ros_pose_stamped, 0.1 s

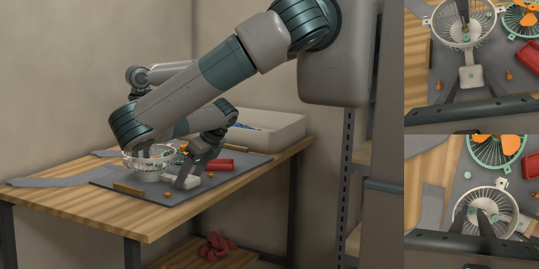R 687 44 73, -1 0 -100, -99 -12 1, 33. L 494 56 32, 50 -2 -87, -5 -100 0, 72. Base. Camera -400 1298 569, 54 -80 -25, -83 -56 0
right_pose: {position: {x: 0.6870, y: 0.0442, z: 0.0728}, orientation: {x: 0.747, y: -0.665, z: -0.003, w: 0.002}}
right_gripper: {position: 0.0333}
left_pose: {position: {x: 0.4939, y: 0.0560, z: 0.0321}, orientation: {x: 0.966, y: -0.025, z: 0.258, w: 0.005}}
left_gripper: {position: 0.0715}
base: {forward: 0.0000, left: 0.0000, turn_left: 0.000}

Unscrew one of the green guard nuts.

right_pose: {position: {x: 0.6869, y: 0.0443, z: 0.0727}, orientation: {x: 0.814, y: -0.580, z: 0.001, w: 0.000}}
right_gripper: {position: 0.0192}
left_pose: {position: {x: 0.4940, y: 0.0560, z: 0.0322}, orientation: {x: 0.965, y: -0.026, z: 0.260, w: 0.005}}
left_gripper: {position: 0.0614}
